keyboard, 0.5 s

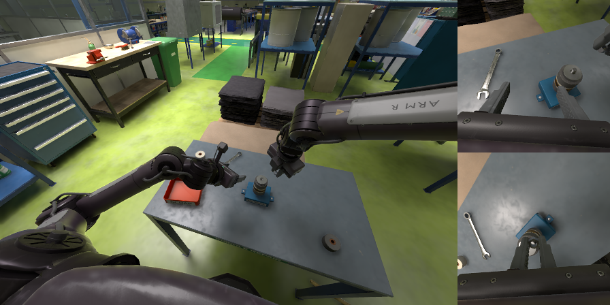R 177 451 342, 1 98 21, 50 18 -85, 15. L 22 473 359, 51 67 55, 73 0 -68, 76. Base. Camera 646, 0 72 70, 100 0 0

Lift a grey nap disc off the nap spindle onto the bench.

R> d70 r4 s15 i19 e8 x15 L> d76 f27 s33 e1 j1
